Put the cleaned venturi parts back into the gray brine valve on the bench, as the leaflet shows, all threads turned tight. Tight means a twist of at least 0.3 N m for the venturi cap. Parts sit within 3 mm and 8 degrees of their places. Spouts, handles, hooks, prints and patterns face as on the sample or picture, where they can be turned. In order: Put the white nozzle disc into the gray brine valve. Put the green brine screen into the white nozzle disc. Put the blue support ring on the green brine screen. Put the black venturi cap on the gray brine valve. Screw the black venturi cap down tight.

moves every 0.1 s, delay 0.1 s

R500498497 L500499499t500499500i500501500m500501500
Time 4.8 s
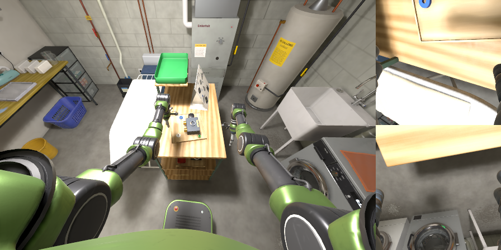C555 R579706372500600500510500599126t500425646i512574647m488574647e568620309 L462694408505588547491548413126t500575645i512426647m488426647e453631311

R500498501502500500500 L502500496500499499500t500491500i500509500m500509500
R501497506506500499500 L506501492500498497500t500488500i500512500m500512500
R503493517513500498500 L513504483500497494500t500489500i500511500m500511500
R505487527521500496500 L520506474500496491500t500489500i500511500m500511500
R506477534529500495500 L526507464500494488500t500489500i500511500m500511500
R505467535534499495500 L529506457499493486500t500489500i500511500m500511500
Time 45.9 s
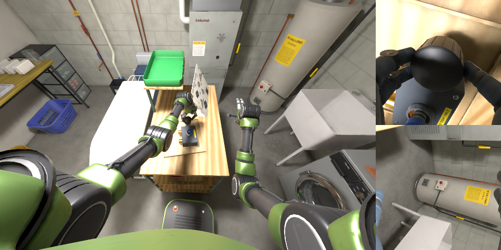C555 R582655391514548587501413549126t500425646i512574647m488574647e562648273 L499693402482598495594519529050t500534645i512467646m488467646e468621318

R500473499e500473502 L499473498e501470503
R500474499e500473502 L499474498e501469503
R500474499e500473502 L499474498e501469503
R499473499e500473502 L499472499e501470503
R499474499e500474502 L499473499e501470503
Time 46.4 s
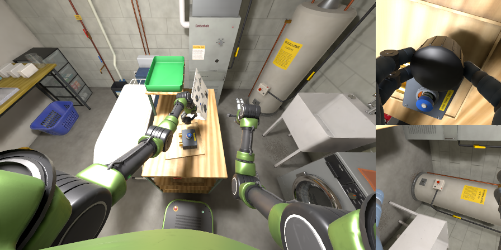C555 R582656391514548586501413549126t500425646i512574647m488574647e561649273 L499693402482598494594519529050t500534645i512467646m488467646e468622318

R499474499e500474502 L499473499e501471503
R499476499e500474501 L499476498e501470503
R499481499e500476500 L500481498e501470504
R499489498e500484500 L500489498e502478504
hold
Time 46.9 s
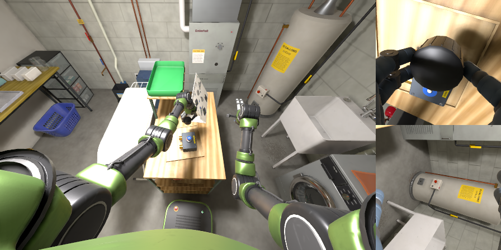C555 R581657391514548587501413549126t500425646i512574647m488574647e561649272 L499694402482598494594519529050t500534645i512467646m488467646e468621318

hold
R500498499
hold
hold
L499501491500495500500
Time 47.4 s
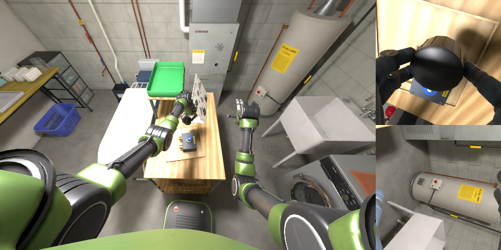C555 R582657391514548586501413549126t500425646i512574647m488574647e561649272 L499695402482598494594519529050t500534645i512467646m488467646e468620318

L500504481500489500500
L501511464500478500500
L503515450501468500500
L503519439501461500500
L503519439501460500500
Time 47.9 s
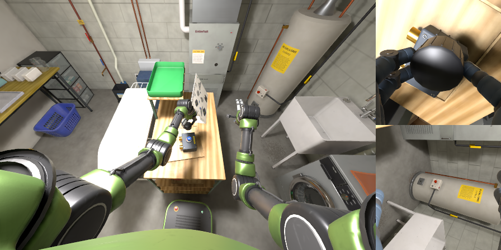C555 R582657390514548586501413549126t500425646i512574647m488574647e561648272 L500699389484598490582519554050t500534645i512467646m488467646e466632306

L503516450500468500500
L502511466500477500500
L501507482
L500505493
L500502498499499501500
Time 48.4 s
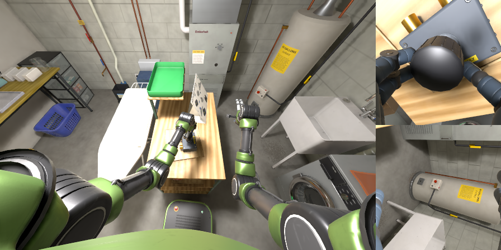C554 R582657391514548587501413549126t500425646i512574647m488574647e561648273 L501705373489598485555518581050t500534645i512467646m488467646e463645288

L500500499
hold
hold
hold
L499504500500500498500
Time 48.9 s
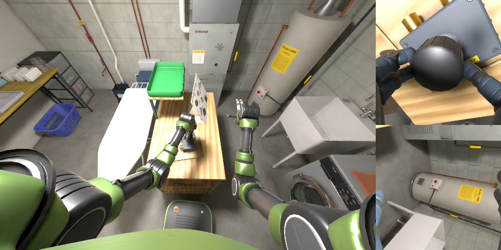C555 R582657391514548587501413549126t500425646i512574647m488574647e561648272 L502706372488598484555520581050t500534645i512467646m488467646e463645287

L500509501500499496500
L500513501
L500514499500500498500
L499512499
L499510498
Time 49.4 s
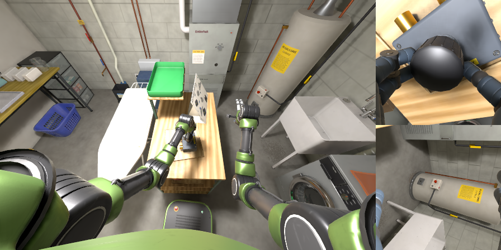C555 R582657391514548586501413549126t500425646i512574647m488574647e561648272 L502710373492598484555518582050t500534645i512467646m488467646e463645288

L499507499
L500505499
L500503499
L500502499
L499503499
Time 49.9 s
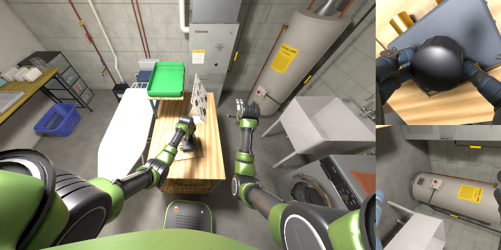C555 R582657391514548587501413549126t500425646i512574647m488574647e561648272 L502713373492598484555518582050t500534645i512467646m488467646e463645288

L499503499t500474493m500524493
hold
hold
L500500498500510500500
L500500498500523500500
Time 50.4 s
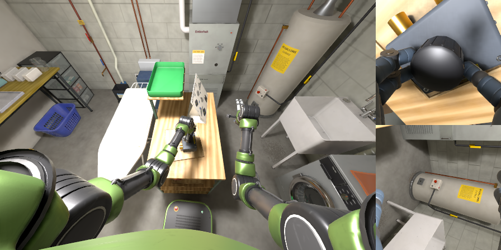C554 R582657391514548587501413549126t500425646i512574647m488574647e561648272 L502714373492598484556518581050t500535645i512467646m488467646e463645288

L500500497500542500500
L500500497500556500500
L500500497500566500500
L500500496500569500500
L499500496500570500500
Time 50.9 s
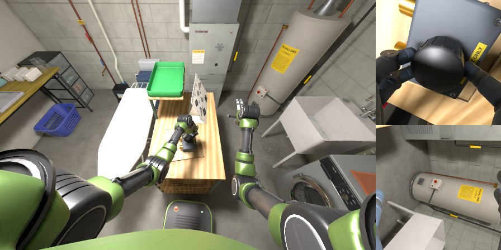C555 R582657391514548587501413549126t500425646i512574647m488574647e561648272 L502714373484598492592518534050t500535645i512468646m488468646e463643291

R499499499 L499500496500570500500
L498500497500570500500
L498500497500570501500
L498500497500570501500
L498500497500570501500
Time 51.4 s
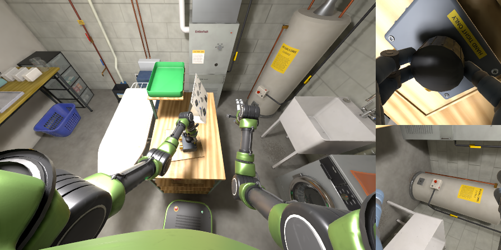C555 R581657391514548587501413549126t500425646i512574647m488574647e561648272 L502714372487598513567518428050t500535645i512468646m488468646e465639298

L497500498500569501500
L497500498500569501500
L497500499500570501500
L497500499501570501500
L498500499501570501500
